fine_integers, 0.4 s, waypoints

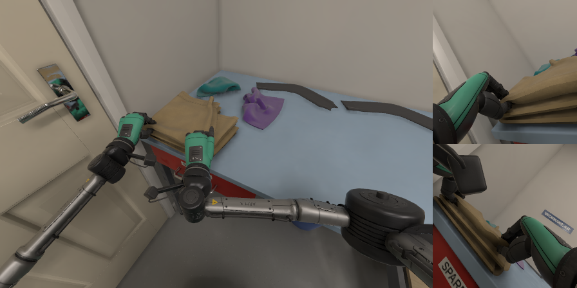R 540 96 856, 79 -3 -61, 61 14 78, 3, tips 18 32 124, 21 52 126, 4 48 126, -12 47 122, -28 87 110. L 620 280 856, 80 -7 -60, -60 -4 -80, 3, tips 14 -32 124, 21 -50 126, 3 -50 127, -12 -47 122, -27 -56 108. Base. Head 5 33. Camera 182 7 1218, 70 7 -71, 8 -100 -2
54020,9628,85617,15421,17505,7279,263,1816,3241,12369,2128,5175,12609,351,4834,12626,-1224,4698,12164,-2773,8687,10993,61996,28005,85571,-16888,16836,-9178,265,1449,-3225,12359,2124,-4992,12552,350,-4988,12707,-1210,-4718,12157,-2728,-5553,10815,0,0,0,872,5759

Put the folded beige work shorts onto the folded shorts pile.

53210,9680,85783,15415,17511,7272,0,2129,7292,10173,1789,2360,11103,538,3508,11808,-1232,4720,12175,-2699,8793,10932,61389,28175,85630,-16975,16826,-9145,0,2117,-7424,10096,1803,-2401,11141,550,-3428,11794,-1118,-4251,11919,-2720,-5557,10814,-4,-5,0,843,5768
